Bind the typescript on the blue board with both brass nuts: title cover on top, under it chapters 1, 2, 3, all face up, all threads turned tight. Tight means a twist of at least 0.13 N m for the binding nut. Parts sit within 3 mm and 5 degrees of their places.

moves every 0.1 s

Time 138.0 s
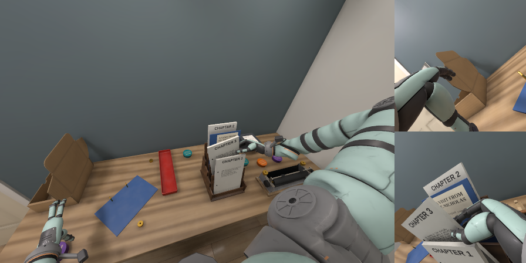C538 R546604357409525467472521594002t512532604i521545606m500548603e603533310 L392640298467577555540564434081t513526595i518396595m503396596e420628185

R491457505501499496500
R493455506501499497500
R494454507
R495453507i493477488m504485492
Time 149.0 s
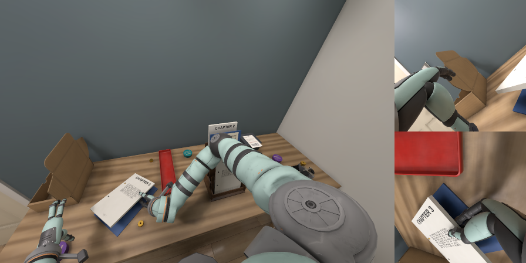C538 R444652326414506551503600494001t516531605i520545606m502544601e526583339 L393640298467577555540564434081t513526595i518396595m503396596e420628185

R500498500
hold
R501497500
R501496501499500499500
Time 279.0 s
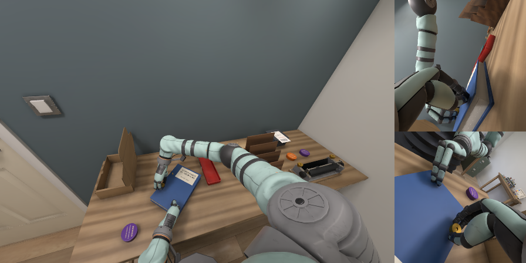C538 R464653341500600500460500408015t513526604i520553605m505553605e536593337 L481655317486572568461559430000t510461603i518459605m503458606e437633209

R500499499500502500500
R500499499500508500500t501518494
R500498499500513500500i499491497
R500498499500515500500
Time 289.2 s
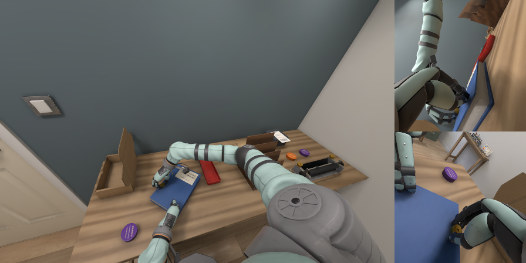C537 R464653341499600500416499446014t512525604i521549605m505553605e550595337 L481655317486572568461559430000t510461603i518459605m503458606e437633210

R500498500501488500500t500499500i500502500m500502500
R500499500501474499500t501499500i500502500m500502500
R500499500500461499500t501498500i500503500m500502500
R500499500500455500500t500494500i500508500m500505500
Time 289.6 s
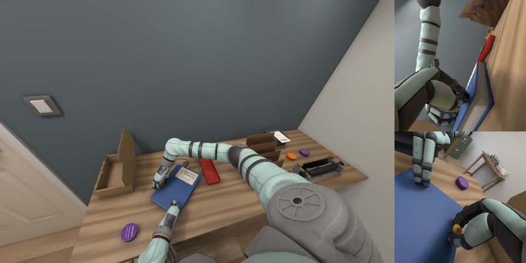C538 R464653341500600500440500420019t513523604i521552605m505556605e542594337 L481655317486572568461559430000t510461603i518459605m503458606e437633210

R500498500500456500500t500494500i499509500m500504500
R500498500500472500500t500497500i499506500
hold
Rt500501500
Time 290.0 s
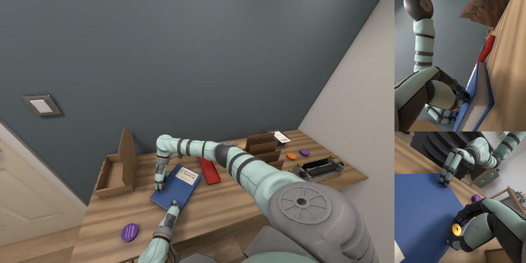C538 R464653341499600500477500403029t512518604i520560605m505560605e531592337 L481655317486572568461559430000t510461603i518459605m503458606e437633209

hold
Rt500503500i500498500m500497500
Rt500505500i500496500m500495500
Rm500495500
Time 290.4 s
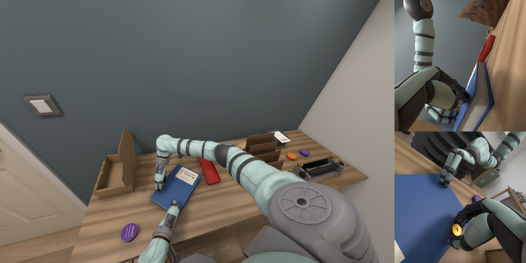C538 R464653341500600500478500403026t512520604i520559605m505559605e531592337 L481655317486572568461559430000t510461603i518459605m503458606e437633209

Rt500504500i500496500m500495500
Rt500504500i500496500m500495500
Rt500501500i500496500m500494499
Rt500499500i500496500m500500499
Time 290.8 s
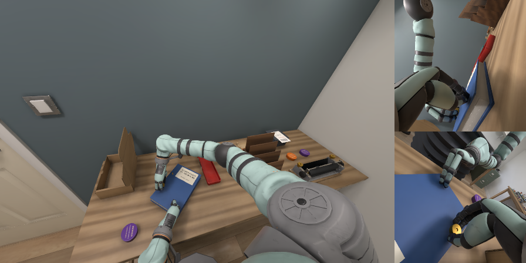C538 R464653341500600500478500403018t513523605i520553605m505553606e531592337 L481655317486572568461559430000t510461603i518459605m503458606e437633210

Ri500496500
Rt500506499i499499500m500496499
Rt501515496i498495498m500491497
Rt501516495i498494497
R500499499500506500500t502517494i499492497m499490496
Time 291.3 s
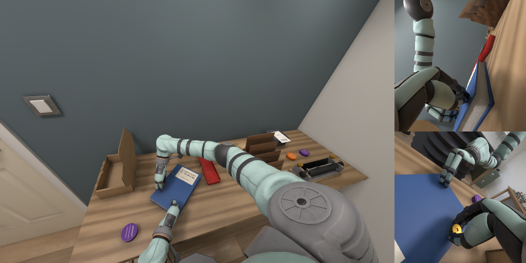C538 R464653341500600500477500403015t513525604i520552605m506553605e531592337 L481655317486572568461559430000t510461603i518459605m503458606e437633210

R500499499500512500500t501518494m499489495
R500498499500515500500
R500498499500515500500t502519493
R500499499500515500500t503518494e513499502
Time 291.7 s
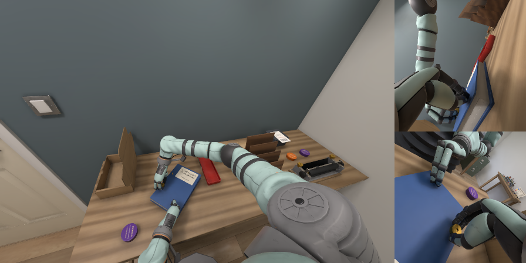C538 R464653341500600500456500410014t511525604i520551605m505552605e536593337 L481655317486572568461559430000t510461603i518459605m503458606e437633209

R500499500500515500500
R500498499500515500500t505519494
R500498499500515500500t506521492i498492497m500488495
R500498499500515500500t507524491i498491497m500487494
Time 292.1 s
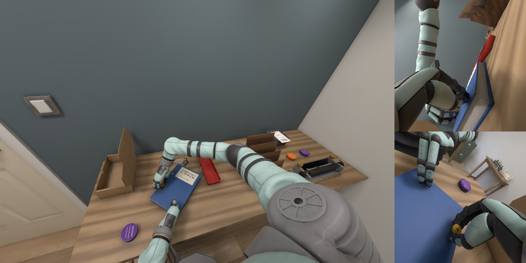C538 R464653341500600500437500422013t509525604i520550604m505553605e542593337 L481655317486572568461559430000t510461603i518459605m503458606e437633209

R500499499500516500500t507525490m499486494
R500499499500515501500t508525490m499485493
R500498500500515501500t510525490
R500498500500515500500
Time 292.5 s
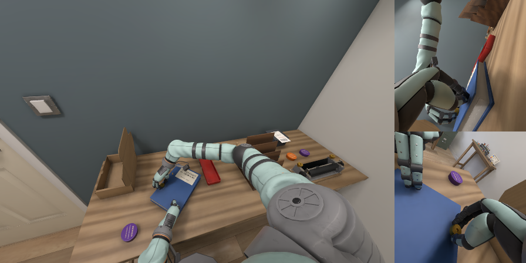C538 R464653341500600500421500439013t507526604i521550605m507553605e548594337 L481655317486572568461559430000t510461603i518459605m503458606e437633210

R500499499500514500500
R500499499500509500500
R500498499500504500500t512525489i497491496
hold
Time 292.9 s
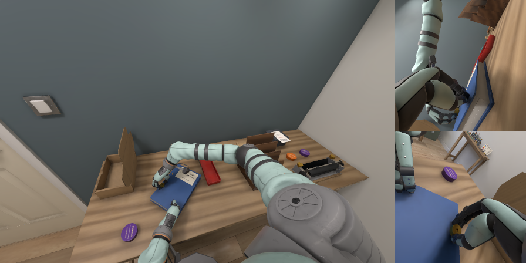C538 R464653341500600500415500448013t507526604i520549604m507553605e551594337 L481655317486572568461559430000t510461603i518459605m503458606e437633209

Rt514526489m497484492
Rt511520493i499493497m498488494
Rt503507498i500497499m500496498
Rt498500500i501500500m501501500
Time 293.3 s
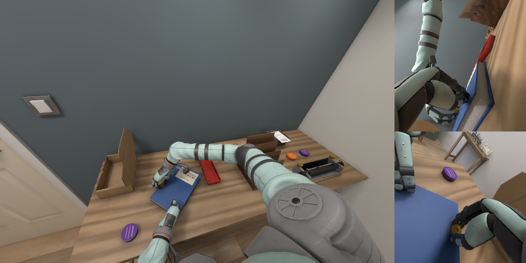C538 R464653341500600500415500448014t508525604i521550604m506553605e551594337 L481655317486572568461559430000t510461603i518459605m503458606e437633209

Rt499499500i500501500m501501500
R501499500t500499500i500502500m501502500
Rt500498500i499503500m501502500
Rt501495500i500506500m500506500
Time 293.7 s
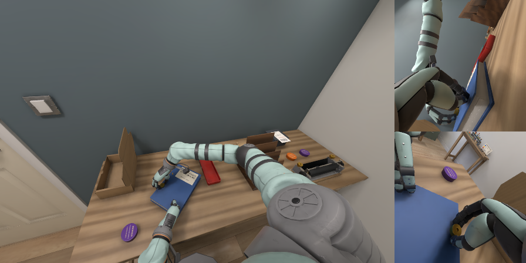C538 R464653341500600500415500448019t507523604i520553605m507556606e551594337 L481655317486572568461559430000t510461603i518459605m503458606e437633210

Rt503490500i500514500m500512499
Rt504491501i500513501m499509500
Rt504494501i499508501
Rt503497500m499501500
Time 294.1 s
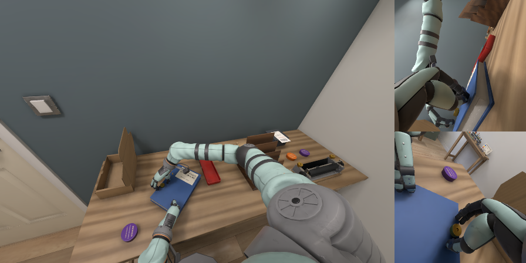C538 R464653341500600500415500448040t511513605i520566605m506566605e551594337 L481655317486572568461559430000t510461603i518459605m503458606e437633210

Rt502499500m499500500
R500498499
R500496499t501500500
R500493499
R500487500
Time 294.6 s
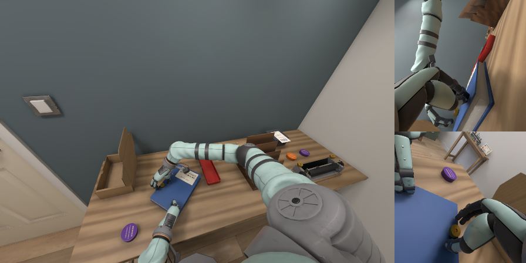C538 R464652341500600500415500448040t512513604i520566606m506566605e551593337 L481655317486572568461559430000t510461603i518459605m503458606e437633210

R500481501500501500500
R502480506500504500500
R505482513500508500500
R508486520500513500500
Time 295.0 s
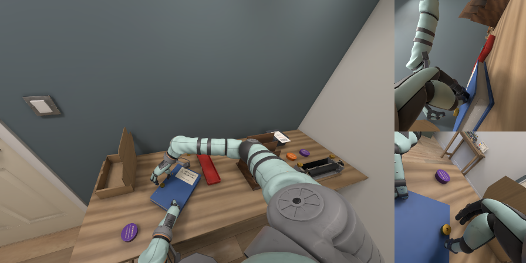C538 R465644344500600500411500454040t513513604i520566606m506566605e554589339 L481655317486572568461559430000t510461603i518459605m503458606e437633210

R511491527500517500500
R514495532500518500500
R515498534501518500500
R517501535501518500500
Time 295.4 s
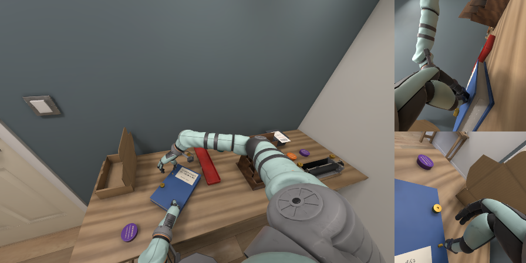C538 R470642357500600500402500478040t513513604i520566606m506566605e559585339 L481655317486572568461559430000t510461603i518459605m503458606e437633209

R518502536500519500500
R519503536500518500500
R520504538501518500500
R520505537501518500500
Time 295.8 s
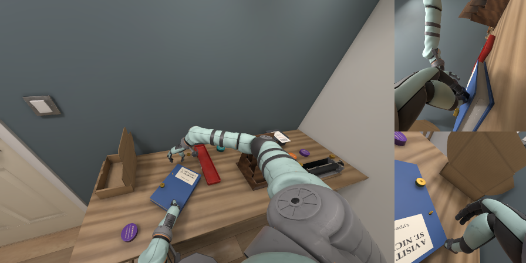C538 R479644374500600500400500506040t513513604i520566606m506566605e563584339 L481655317486572568461559430000t510461603i518459605m503458606e437633209

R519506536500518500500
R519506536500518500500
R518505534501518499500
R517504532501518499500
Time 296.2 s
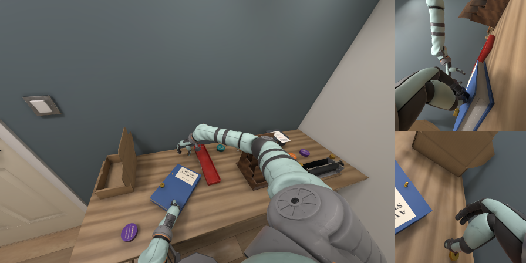C538 R487647390500600499406500533040t513513604i520566606m506566605e563585339 L481655317486572568461559430000t510461603i518459605m503458606e437633209

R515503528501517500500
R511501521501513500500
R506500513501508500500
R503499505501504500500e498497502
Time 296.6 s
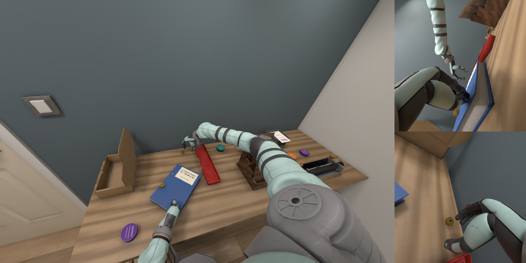C538 R492648399500600500413500550040t513513604i520566606m506566605e562585339 L481655317486572568461559430000t510461603i518459605m503458606e437633209

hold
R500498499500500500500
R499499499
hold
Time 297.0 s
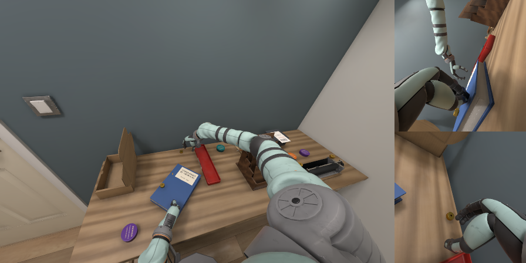C537 R492649400500600500414500552040t513513604i520566606m506566605e562584339 L481655317486572568461559430000t510461603i518459605m503458606e437633209

R498498499
R494498502500503500500
R488498505500506500500
R479499508500510500500
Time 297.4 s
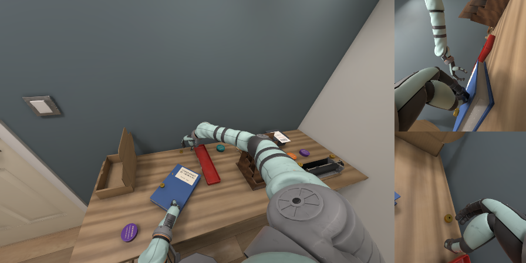C537 R490649401500600500417500555040t513513604i520566606m506566605e559584340 L481655317486572568461559430000t510461603i518459605m503458606e437633209

R472499511500513500500
R476498510501512499500
R483498506501508499500
R492499502501504500500
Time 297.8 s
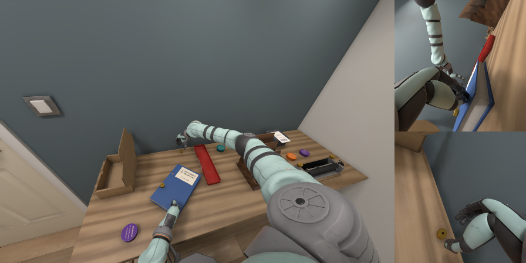C538 R480649405500600500427500568040t513513604i520566606m506566605e548584341 L481655317486572568461559430000t510461603i518459605m503458606e437633209

hold
hold
R500498499
hold
hold
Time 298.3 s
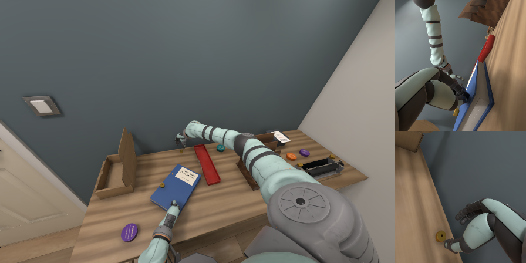C538 R479649406500600500428500569040t513513604i520566606m506566605e548584341 L481655317486572568461559430000t510461603i518459605m503458606e437633209

R500504499
R500510499
R500516499
R499519499
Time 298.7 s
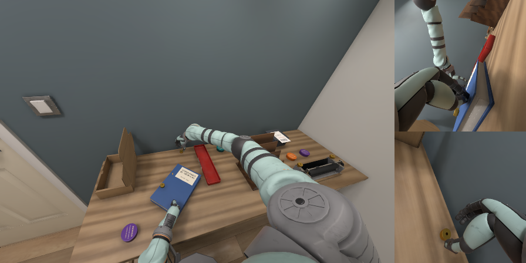C538 R479655406500600500427500569040t513513604i520566606m506566605e546587340 L481655317486572568461559430000t510461603i518459605m503458606e437633209

R499518499500500500500
R500515499
R501510499
R500505499
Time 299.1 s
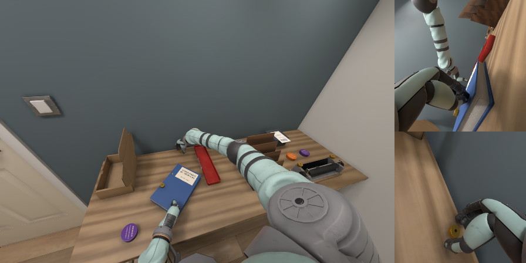C538 R479661406500600500428500569040t513513604i520566606m506566605e542591339 L481655317486572568461559430000t510461603i518459605m503458606e437633209

hold
R500499499
R500499499
hold
Rt500503500i500497500m500497500
Rt500505500i500495500m500495500
Ri500495500m500495500
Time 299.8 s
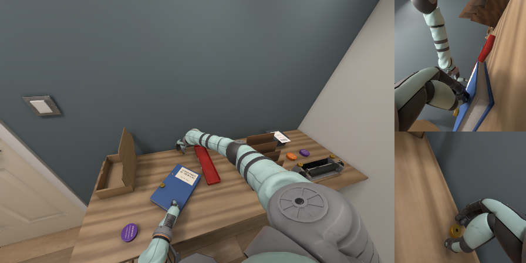C538 R479661406500600500428500569036t513515604i520563606m506563605e541591338 L481655317486572568461559430000t510461603i518459605m503458606e437633209

Rt500505500i500494500m500495500
Rt500504500i500494500m500495500
Rt500504500i500494500m500495500
Rt500504500i500494500m500495500
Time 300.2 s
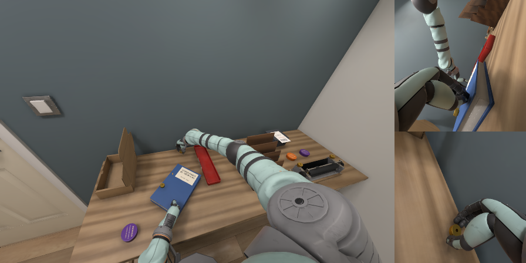C538 R479661406500600500428500569024t513520604i520556606m505557605e541591338 L481655317486572568461559430000t510461603i518459605m503458606e437633209

Rt500504500i500494500m500495500
Rt500504500i500494500m500495500
Rt500505500i500494500m500495500
Rt500501499i500498499m500499499
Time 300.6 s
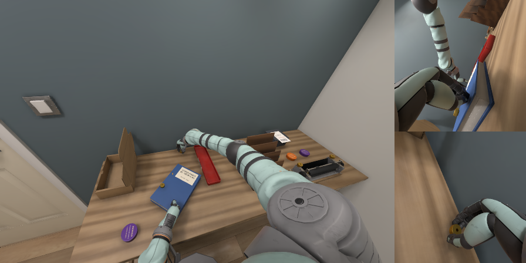C538 R479661406500600500428500569017t513522605i520551606m506552606e541591339 L481655317486572568461559430000t510461603i518459605m503458606e437633209

Rt501509498i499495498m500497498
Rt501517495i499493497m499494497
Rt502522493i498490496m499491496
R500498499
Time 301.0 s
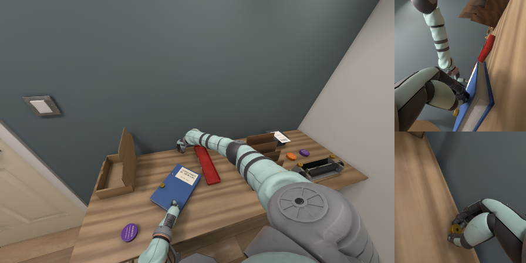C538 R479661406500600500428500569015t513524604i520550606m505552605e541591338 L481655317486572568461559430000t510461603i518459605m503458606e437633209

R500495499i498489496m500490496
R500491499
R500486497500499500500
R499483495500497500500
